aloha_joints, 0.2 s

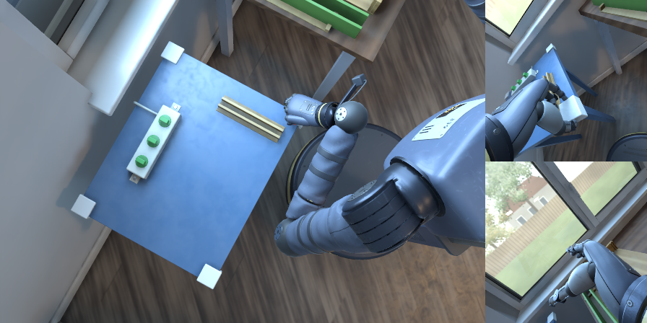R joints 4 30 -7 131 32 -36 85, 526 -139 328, 45 89 -10, 89 -44 13, 96, tips 15 -12 123, 21 106 124, 4 106 125, -13 107 122, -28 104 102. L joints 2 25 -52 133 -22 -109 70, 330 136 41, -4 7 -100, -91 -41 0, 29, tips 15 -16 124, 15 -75 125, 7 -45 63, -10 -43 56, -22 -42 51. Torso joints 701. Base. Camera 228 411 1210, 8 -7 -99, -60 -80 1
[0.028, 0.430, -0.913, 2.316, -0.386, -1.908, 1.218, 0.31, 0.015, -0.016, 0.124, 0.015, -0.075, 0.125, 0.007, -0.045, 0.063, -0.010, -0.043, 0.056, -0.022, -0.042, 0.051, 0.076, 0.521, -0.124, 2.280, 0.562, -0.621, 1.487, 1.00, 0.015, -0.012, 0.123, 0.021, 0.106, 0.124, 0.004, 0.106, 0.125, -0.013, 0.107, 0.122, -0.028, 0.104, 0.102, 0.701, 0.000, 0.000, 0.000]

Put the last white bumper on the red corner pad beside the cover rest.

[0.004, 0.439, -0.910, 2.281, -0.392, -1.859, 1.250, 0.15, 0.016, -0.034, 0.121, 0.017, -0.059, 0.122, 0.007, -0.045, 0.063, -0.011, -0.042, 0.056, -0.021, -0.041, 0.051, 0.076, 0.522, -0.124, 2.279, 0.563, -0.620, 1.487, 1.00, 0.015, -0.012, 0.123, 0.021, 0.106, 0.124, 0.004, 0.106, 0.125, -0.013, 0.107, 0.122, -0.028, 0.104, 0.102, 0.701, 0.000, 0.000, 0.000]
